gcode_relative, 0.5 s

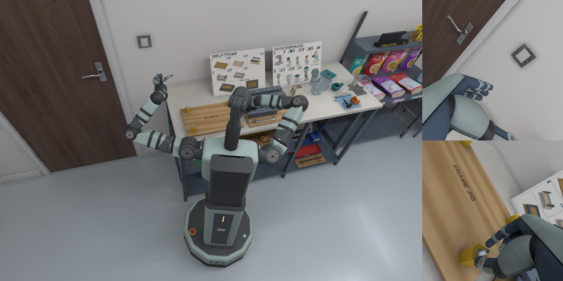R 470 -57 894, -1 0 -100, 80 60 0, 9, tips 13 23 105, 13 54 105, 6 36 62, -8 34 55. L 463 396 1181, 93 -38 -5, -34 -88 34, 81, tips 13 10 103, 18 -89 104, 3 -89 105, -11 -90 102. Base. Camera -731 86 2081, 64 1 -77, 7 -100 4

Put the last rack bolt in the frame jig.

T1 G91 G1 X2.9 Y-10.5 Z36.0 A-0.1 B0.1 C-10.3 S9.4
T2 G91 G1 X-0.4 Y0.1 Z0.1
